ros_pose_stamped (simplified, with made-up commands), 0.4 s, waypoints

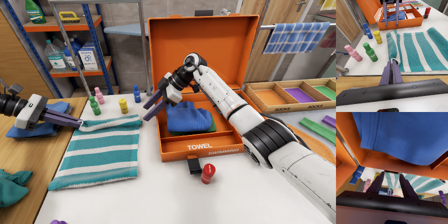R 616 36 856, 2 66 -75, -100 -2 -4, 55. L 601 307 830, 12 -78 -61, -99 -15 -1, 6. Base. Head -5 42. Camera 153 -7 1268, 74 -7 -67, -9 -100 0
right_pose: {position: {x: 0.6156, y: 0.0357, z: 0.8559}, orientation: {x: -0.674, y: 0.649, z: 0.237, w: 0.261}}
right_gripper: {position: 0.0548}
left_pose: {position: {x: 0.6012, y: 0.3074, z: 0.8304}, orientation: {x: 0.680, y: -0.587, z: 0.335, w: 0.285}}
left_gripper: {position: 0.0062}
base: {forward: 0.0000, left: 0.0000, turn_left: 0.000}
head: {pan: -0.088, tilt: 0.734}

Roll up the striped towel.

right_pose: {position: {x: 0.6159, y: 0.0378, z: 0.8562}, orientation: {x: -0.654, y: 0.668, z: 0.247, w: 0.255}}
left_pose: {position: {x: 0.6012, y: 0.3074, z: 0.8302}, orientation: {x: 0.680, y: -0.587, z: 0.336, w: 0.285}}
left_gripper: {position: 0.0066}
base: {forward: -0.0001, left: 0.0000, turn_left: 0.000}
